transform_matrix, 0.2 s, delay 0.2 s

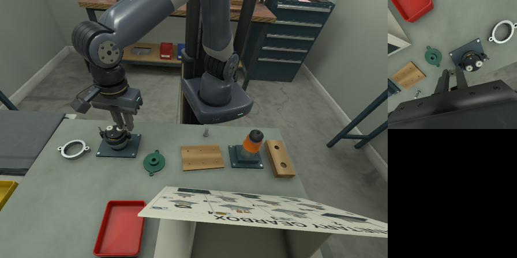R 264 -406 142, 1 1 -100, -52 -85 -1, 19. Base. Camera 639 -370 522, -60 29 -75, 36 93 7
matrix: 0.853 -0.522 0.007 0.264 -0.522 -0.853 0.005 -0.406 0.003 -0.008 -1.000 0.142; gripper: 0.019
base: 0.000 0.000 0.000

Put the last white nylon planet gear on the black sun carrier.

matrix: 0.889 -0.458 -0.001 0.237 -0.458 -0.889 0.004 -0.455 -0.002 -0.004 -1.000 0.132; gripper: 0.013
